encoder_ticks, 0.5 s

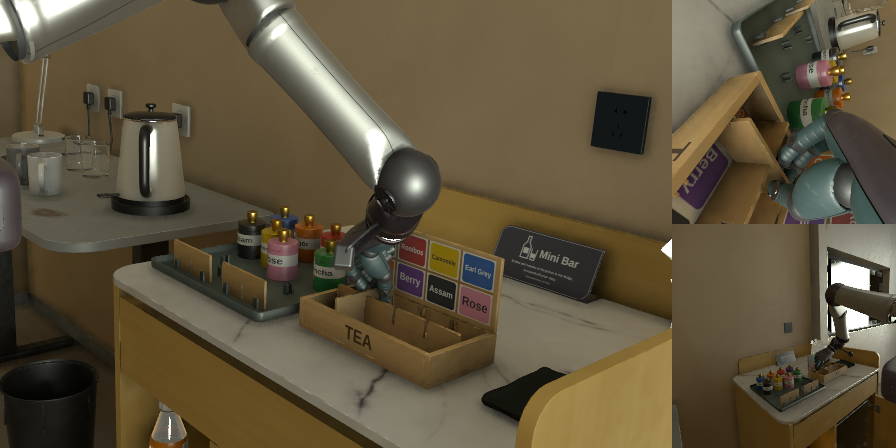R joints 5 71 -40 81 -86 -81 -5, 599 -142 51, 51 3 -86, -5 100 1, 0, tips 15 39 124, 24 53 125, 6 52 125, -9 41 57, -21 38 54. Torso joints 732. Base. Camera -142 -871 417, 65 72 -25, 75 -66 5
2102,2861,1590,2968,1073,1132,1995,0,15,39,124,24,53,125,6,52,125,-9,41,57,-21,38,54,732,0,0,2048

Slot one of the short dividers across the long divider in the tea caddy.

2103,2865,1592,2967,1074,1133,1993,0,15,37,124,24,55,125,6,54,125,-10,41,58,-20,38,54,732,0,0,2048
